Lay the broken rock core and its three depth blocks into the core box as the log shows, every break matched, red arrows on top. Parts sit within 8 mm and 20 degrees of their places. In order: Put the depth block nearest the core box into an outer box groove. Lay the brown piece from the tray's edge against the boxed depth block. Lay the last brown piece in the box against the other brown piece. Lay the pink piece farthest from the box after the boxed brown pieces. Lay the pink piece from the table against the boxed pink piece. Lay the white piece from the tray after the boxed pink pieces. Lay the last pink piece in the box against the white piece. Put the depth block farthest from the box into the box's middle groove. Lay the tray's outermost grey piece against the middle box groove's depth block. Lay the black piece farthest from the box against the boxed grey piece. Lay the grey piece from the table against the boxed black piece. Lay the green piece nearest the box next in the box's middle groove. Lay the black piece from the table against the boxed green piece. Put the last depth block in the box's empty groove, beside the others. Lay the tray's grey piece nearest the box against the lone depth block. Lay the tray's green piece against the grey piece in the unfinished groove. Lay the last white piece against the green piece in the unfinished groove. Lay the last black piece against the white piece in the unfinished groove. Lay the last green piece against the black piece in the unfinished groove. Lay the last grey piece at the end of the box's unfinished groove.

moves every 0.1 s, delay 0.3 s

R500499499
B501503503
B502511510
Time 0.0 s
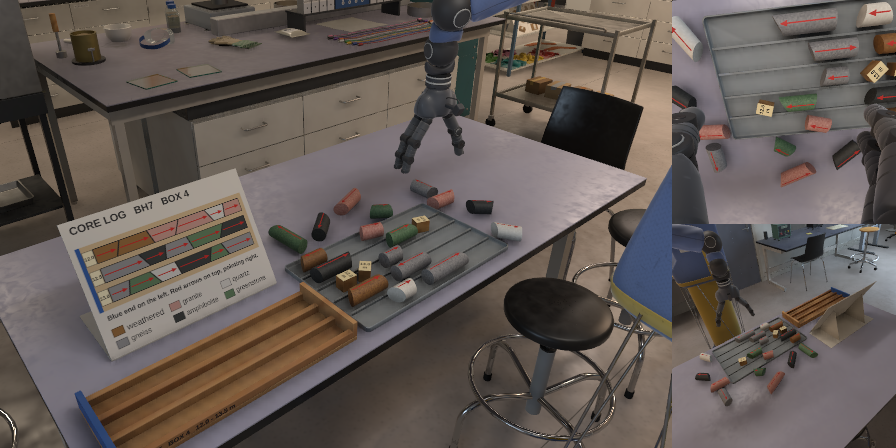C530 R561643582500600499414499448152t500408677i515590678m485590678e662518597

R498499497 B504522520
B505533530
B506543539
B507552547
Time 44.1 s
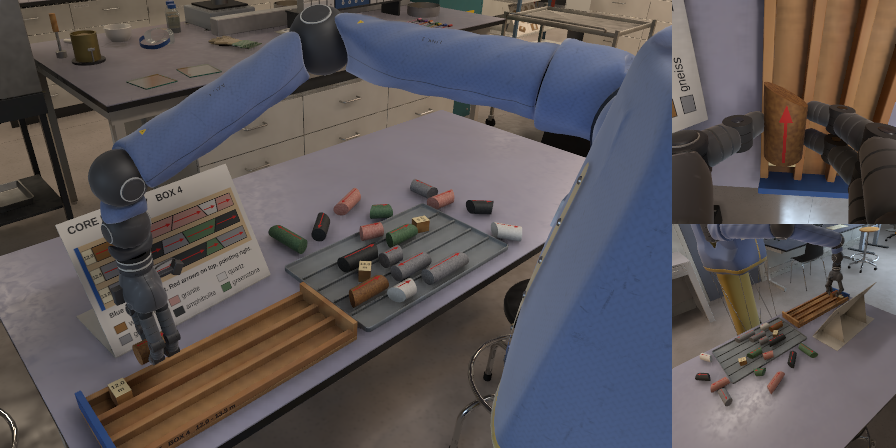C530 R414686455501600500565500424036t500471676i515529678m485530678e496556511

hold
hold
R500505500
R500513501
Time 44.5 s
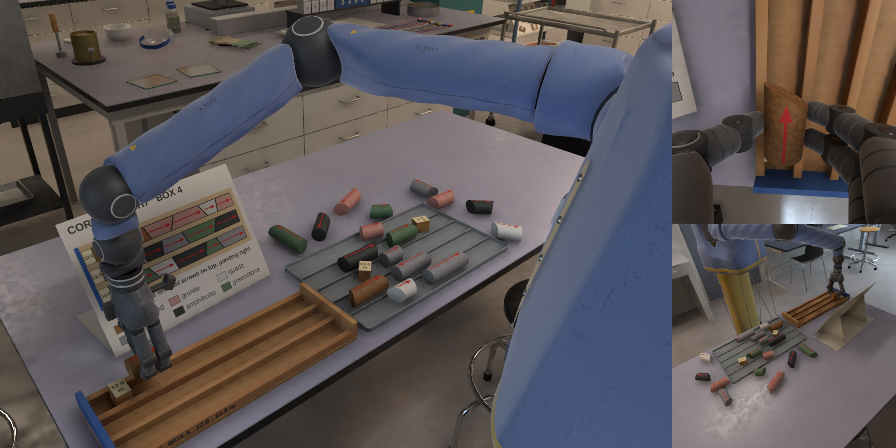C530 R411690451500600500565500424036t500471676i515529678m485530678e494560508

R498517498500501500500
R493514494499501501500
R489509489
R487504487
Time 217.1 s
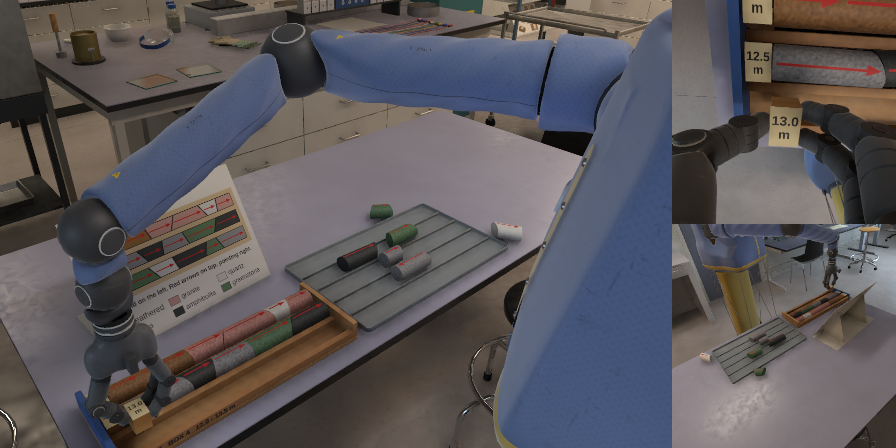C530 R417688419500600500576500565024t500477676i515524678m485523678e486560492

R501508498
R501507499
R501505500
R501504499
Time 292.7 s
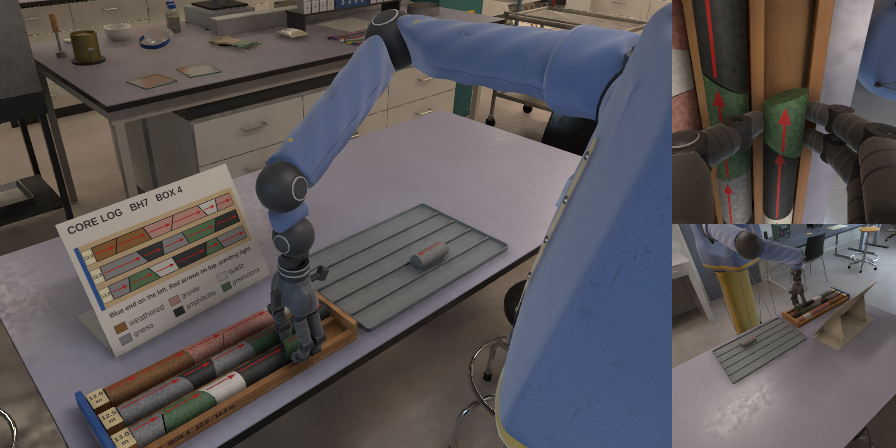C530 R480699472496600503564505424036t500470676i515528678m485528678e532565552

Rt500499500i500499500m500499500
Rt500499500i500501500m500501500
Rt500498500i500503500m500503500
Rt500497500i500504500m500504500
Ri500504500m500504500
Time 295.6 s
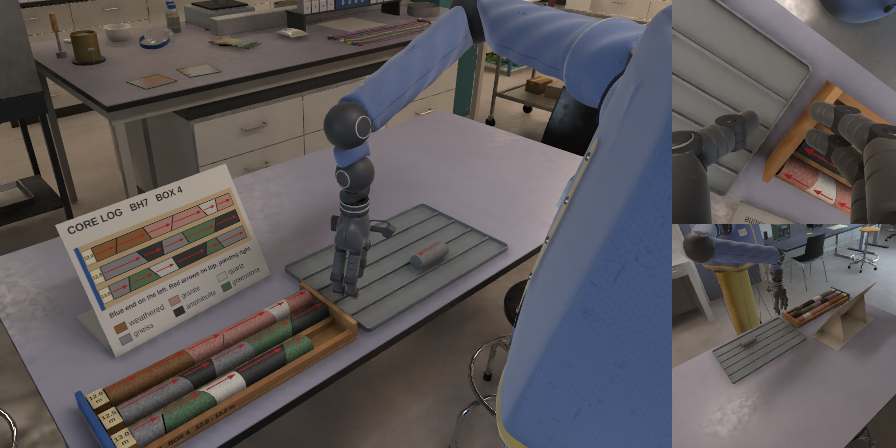C530 R512684507501600503460503408048t500464677i515534678m485534678e578556575

R527499528500530500500
R526498527500529500500
R526499527500529500500e545501503
R526499527500529500500e545500502
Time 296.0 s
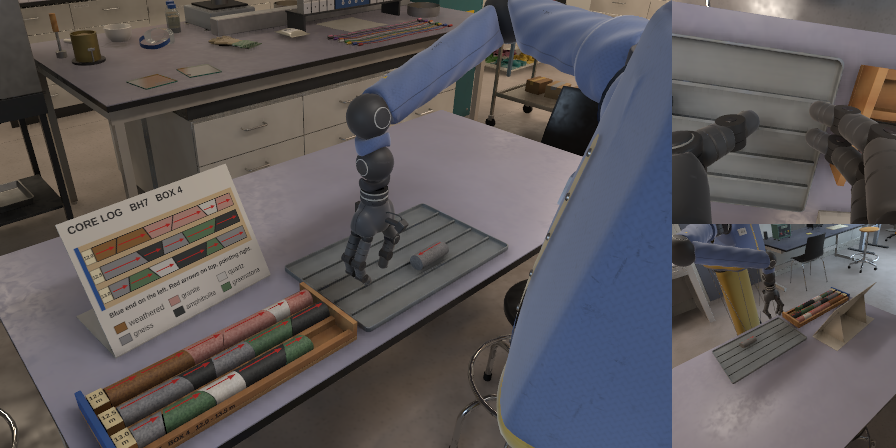C530 R523684520502600502425502434048t500464677i515534678m485534678e598557579

R525498526500529501500e546500501
R525498526500529501500
R526499526500530500500
R526499527500530500500
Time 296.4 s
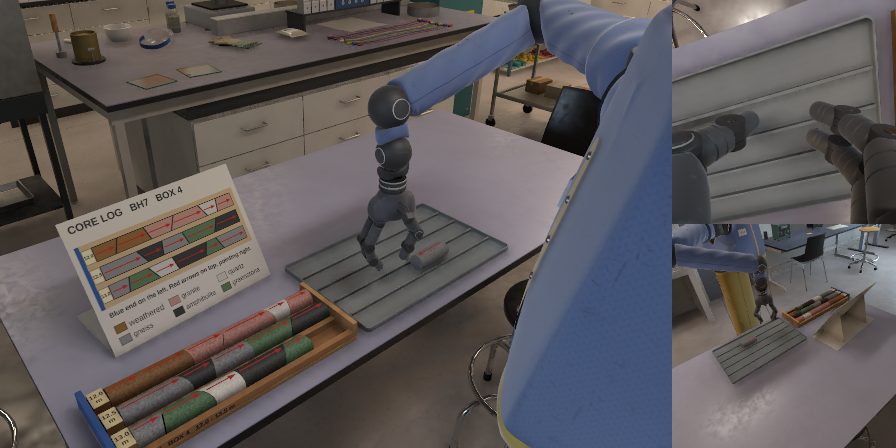C530 R534684532502600500404502471048t500464677i515534678m485534678e617557581

R525499526500529500500
R525499526501529500500
R525500526501530500500
R525501526501529501500
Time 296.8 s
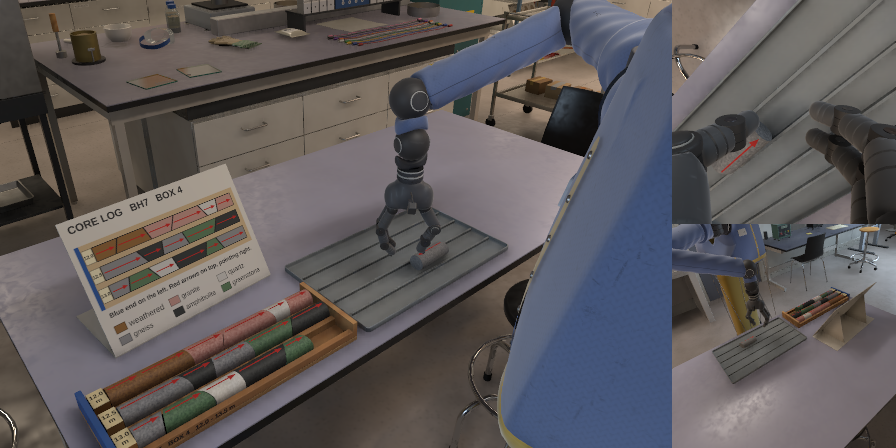C530 R545684543501600499401501513048t500464677i515534678m485534678e635558579

R525504526500528501500
R524507524500526500500
R519511519501520500500
R512513512501513500500
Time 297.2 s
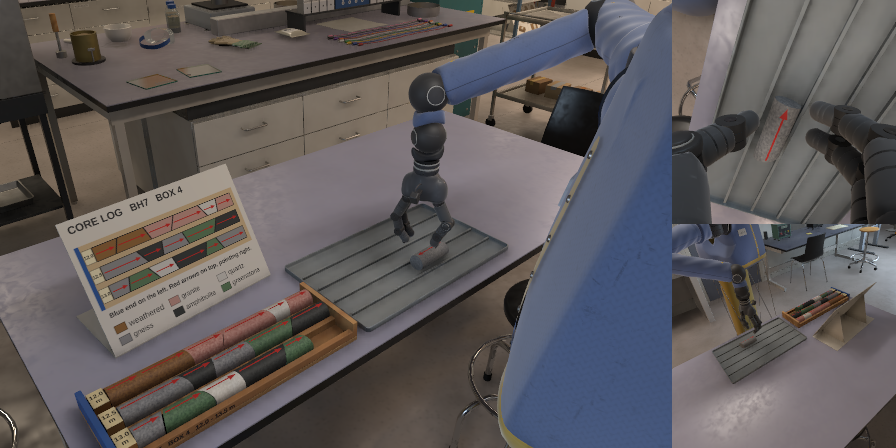C530 R555685555500600499416501554048t500464677i515534678m485534678e651560576

R506510505501506500500
hold
hold
hold
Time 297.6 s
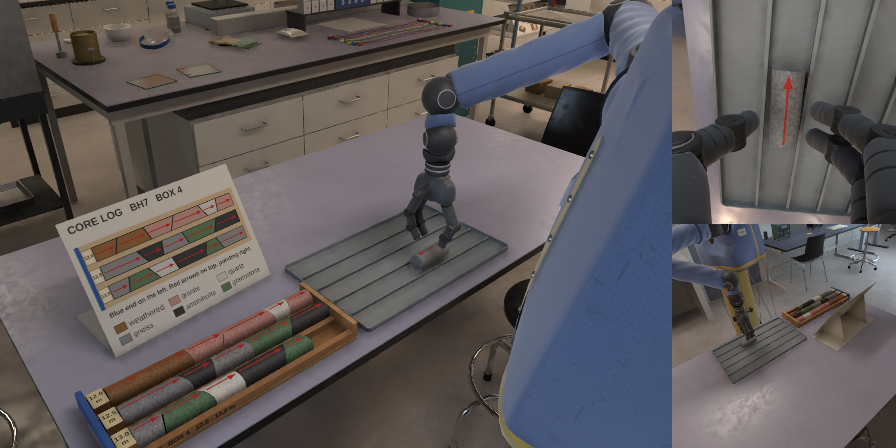C530 R562690562500600499432501573048t500464677i515534678m485534678e660561574

R500507498i500501500m500501500e496498502
R499516499
R498521499
R500521498
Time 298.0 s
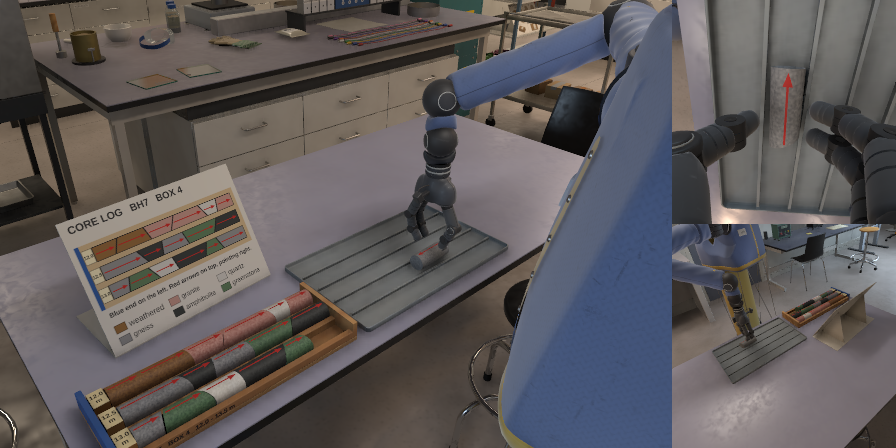C530 R562691562500600500432500574048t500464677i515534678m485534678e661562574

R499517499
R500512498
R500505498501500501500
hold
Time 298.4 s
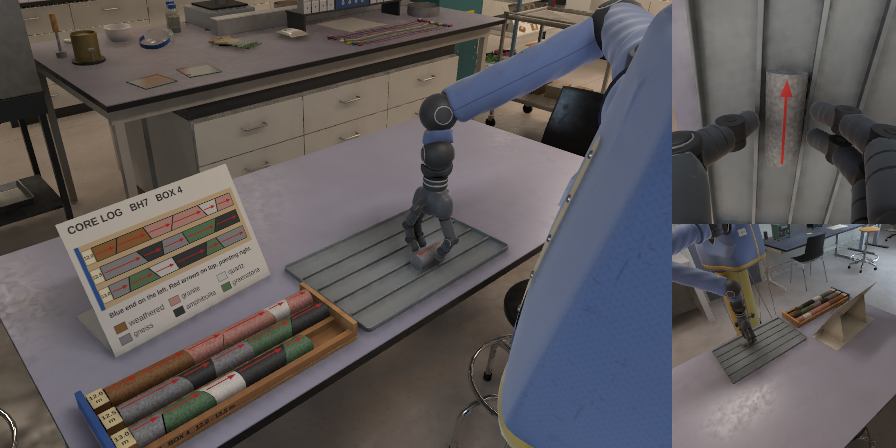C530 R562700562501600500432501574049t500464677i515535678m485535678e656562575

hold
R500499499
Rt500505500i500496500m500495500
Rt500506500i500495500
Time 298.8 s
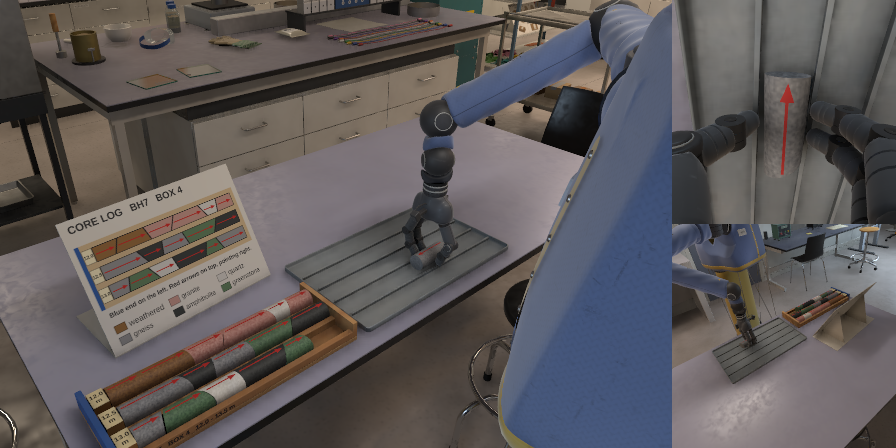C530 R562703562500600500432500574049t500464677i515535678m485535678e655563575

Rt500506500i500495500m500495500
Rt500506500i500495500m500495500
Rt500501500i500495500m500499500
Rt500507498i500495499m500495499
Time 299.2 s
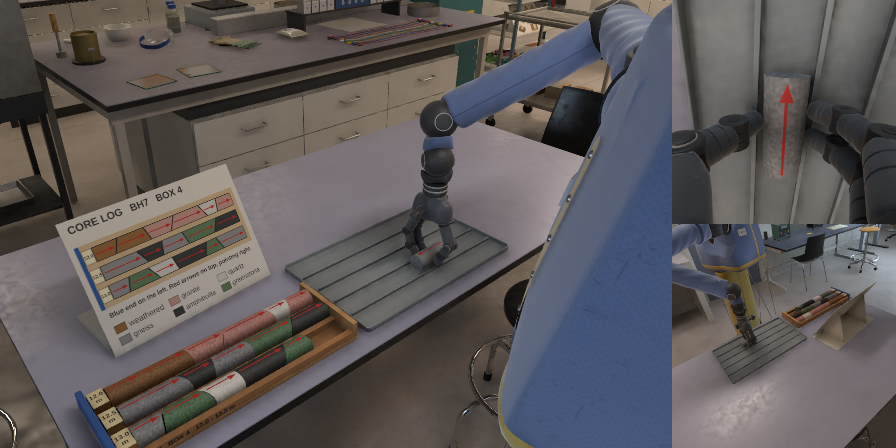C530 R562703562500600500432500574041t500468677i515532678m485531678e655563575

Rt500518494i500487496m500486496
Rt500529488i500479492m500478492
Rt500531487i500477492m500476492
Ri500476492m500476492
R500496499
R500488499
R500478499m500476492
R500467497500497500500
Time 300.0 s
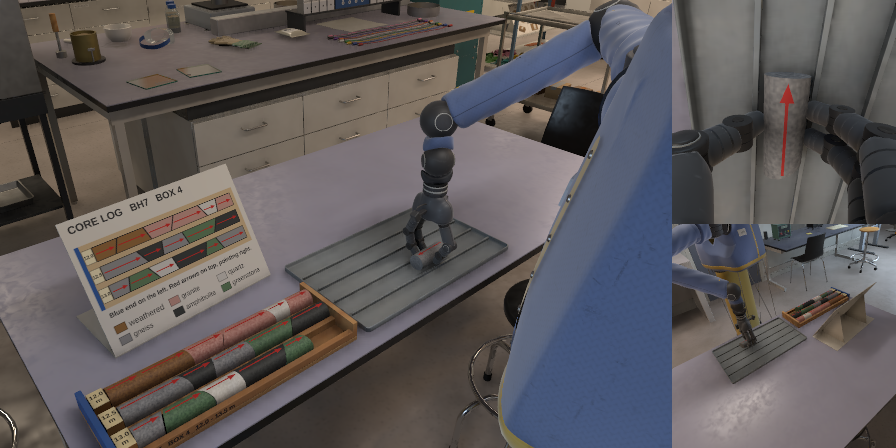C530 R562703562500600500432500574036t500471676i515529678m485529678e655563575

R498460495500493500500
R493464491500487500500
R489474487500483499500
R486484484500481499500
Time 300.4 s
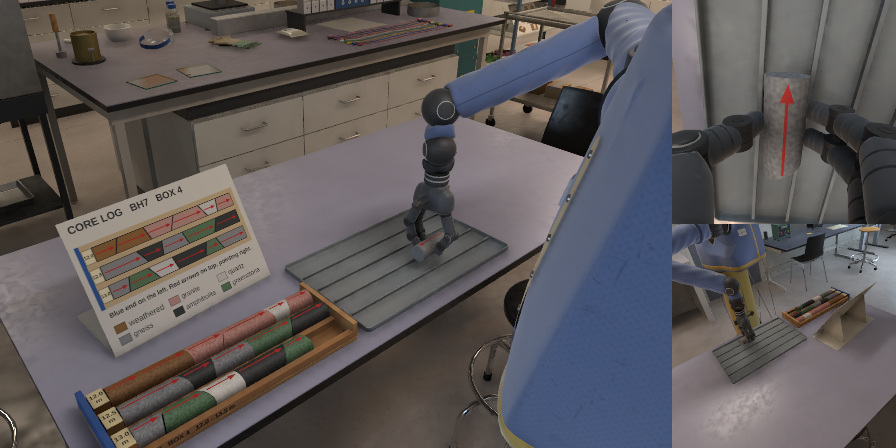C530 R562694562499600500430499572036t500471676i515529678m485529678e659562574

R486489483500480499500e484495506
R486492482500480500500e483496504
R487492483500481500500e483497504
R487494483500481500500e483497504
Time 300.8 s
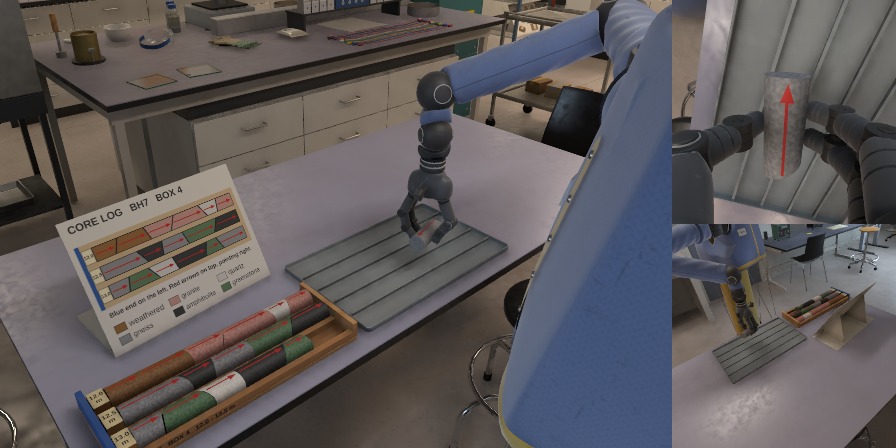C530 R557684557500600500415500553036t500471676i515529678m485529678e657560575

R486495482500480500500
R486497482500481500500
R486498482500481500500
R486497482500480500500
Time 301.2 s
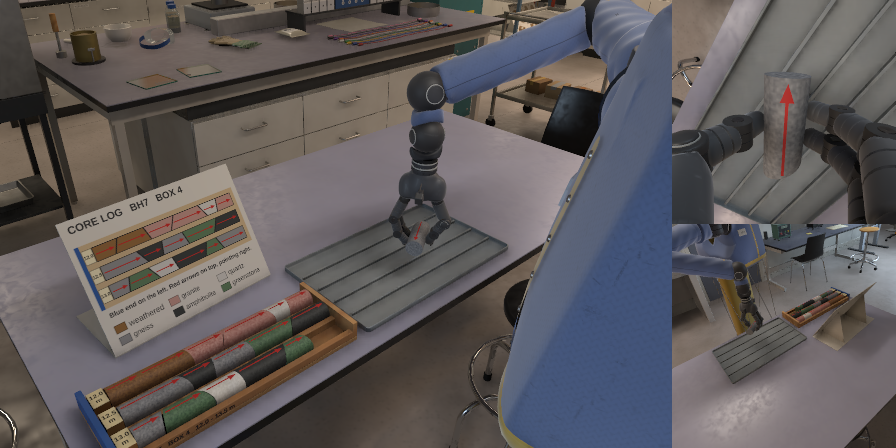C530 R551682550500600500404499526036t500471676i515529678m485529678e649558577

R486497482500480500500
R486497482500481500500
R486498482500481500500
R486497482500480500500
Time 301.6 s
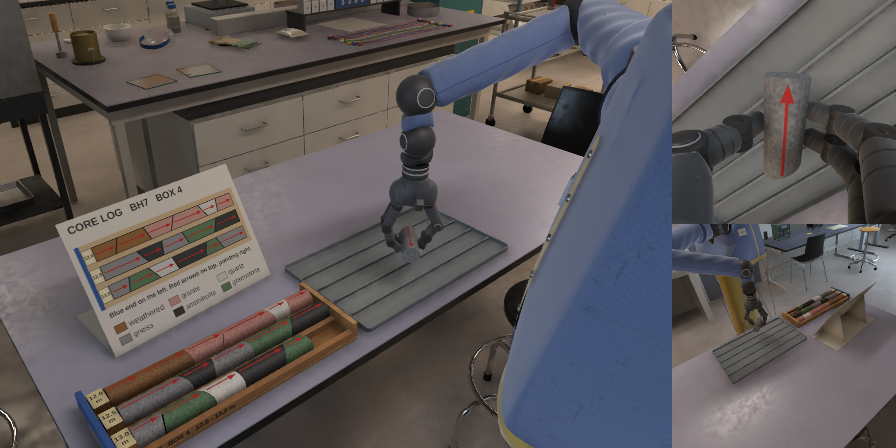C530 R545682543500600500400500498036t500471676i515529678m485529678e640558579

R487497483500480500500e479496502
R486497482500481500500
R486497482500481500500
R486497482500481500500
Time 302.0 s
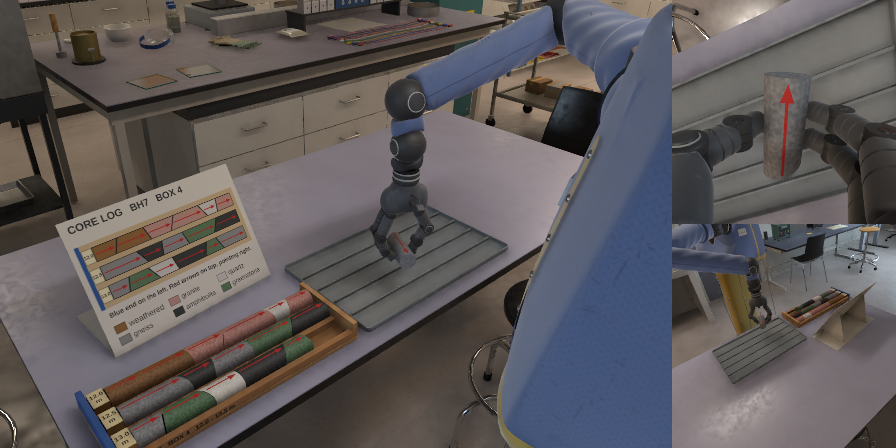C530 R539683536500600500405500470036t500471676i515529678m485529678e631558580

R486498483500480500500
R486498482500480500500
R486498482500480500500
R486497482500481500500e476497499
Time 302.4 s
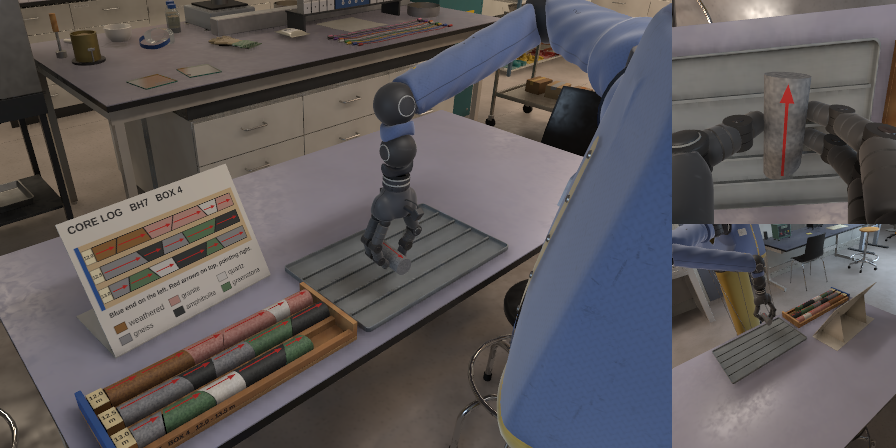C530 R533682529500600500417500444036t500471676i515529678m485529678e620557581

R486497481500481500500
R486497482500481500500
R487497482500481500500
R486497482500481500500
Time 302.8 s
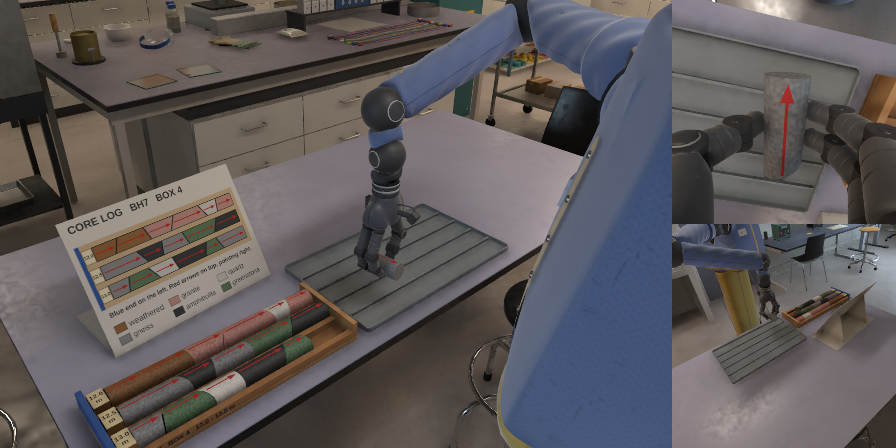C530 R527683522500600500436500423036t500471676i515529678m485529678e609557580

R486498482500480500500
R486498482500480500500e476498496
R485497481500480500500
R485497481500481500500
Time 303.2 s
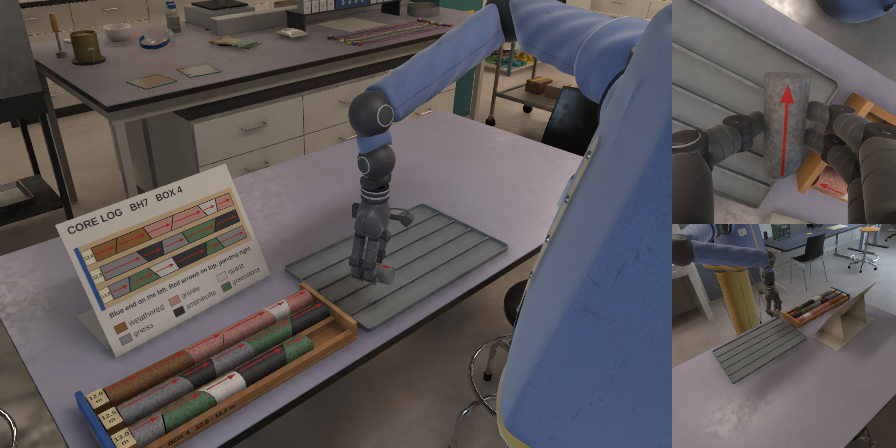C530 R521682515500600500460500408036t500471676i515529678m485529678e598556579

R485497481500481500500
R486498482500481500500
R486497482500481500500
R485497481500480500500e476498493
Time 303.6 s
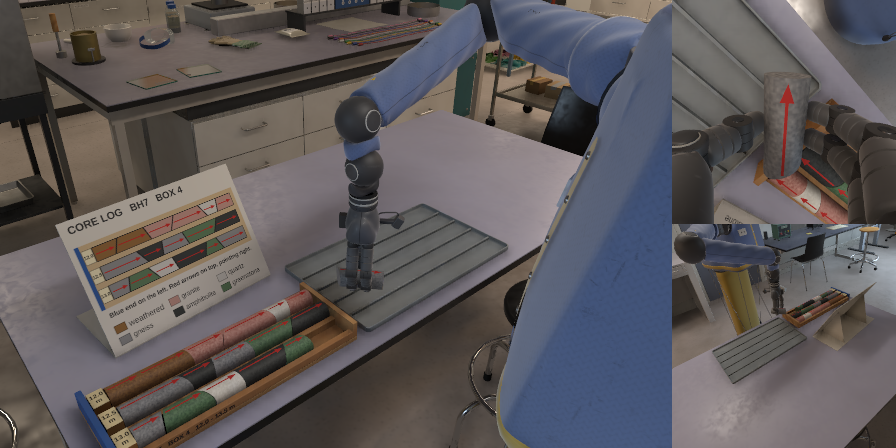C530 R515683508500600500488500401036t500471676i515529678m485529678e587556577

R485497480500480501500e476498492
R485498481500481500500e478498493
R485499480500481500500e477499492
R485500480500480500500
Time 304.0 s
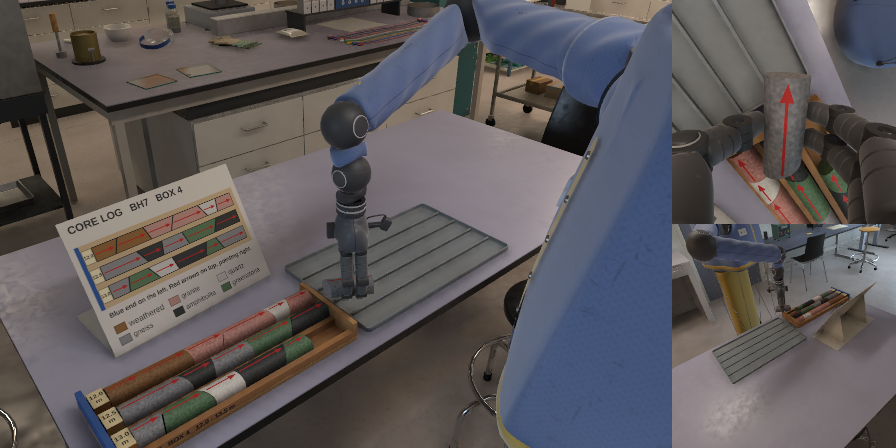C530 R508682500500600500517500401036t500471676i515529678m485529678e575555574

R485502481500480500500
R484503480500481500500
R484507479500482500500
R488510484500487501500
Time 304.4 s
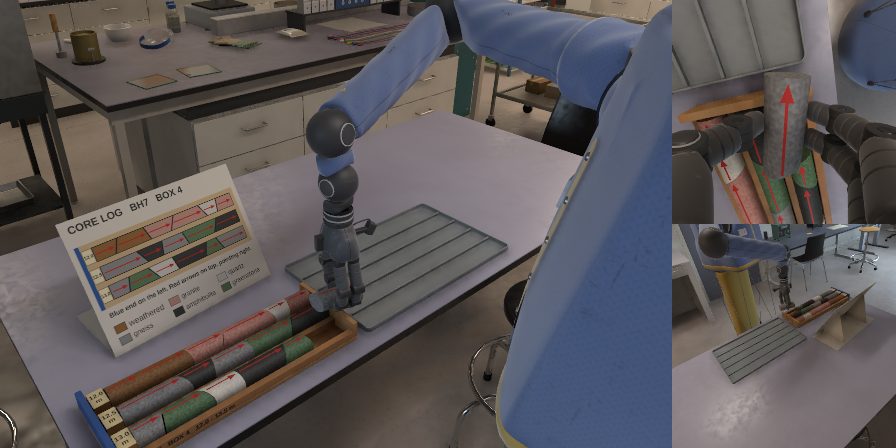C530 R502683492501600500544500410036t500471676i515529678m485529678e564555570

R492511490500492501500
R498507495e496503498
Re498499499
hold
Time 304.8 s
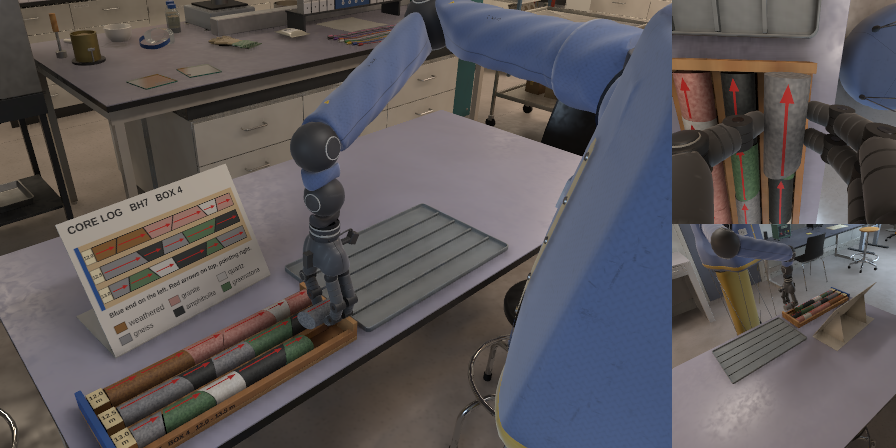C530 R496688486500600500563500422036t500471676i515529678m485529678e554557566

hold
hold
hold
R500498499
R500499499
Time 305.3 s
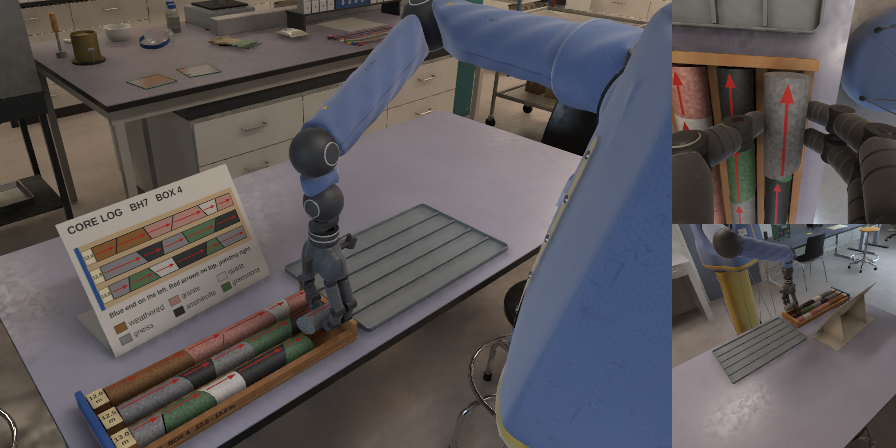C530 R495689485500600500564500424036t500471676i515529678m485529678e552558565

hold
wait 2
R501497500503499501500
R501498501505499501500
R500500499507500498500
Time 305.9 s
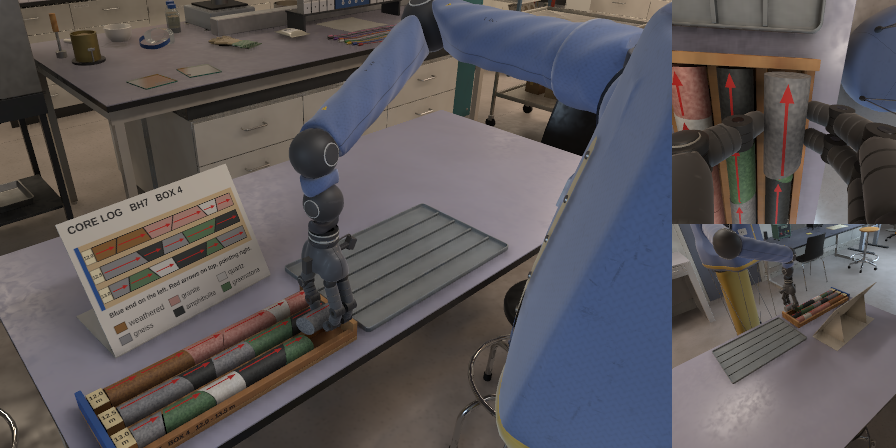C530 R495690485500600500564500423036t500471676i515529678m485529678e552558565

R499503498507500494500
R497502496505500494500e472496483
R497501496503500497500e481494489
R499500497501500500500e494496496
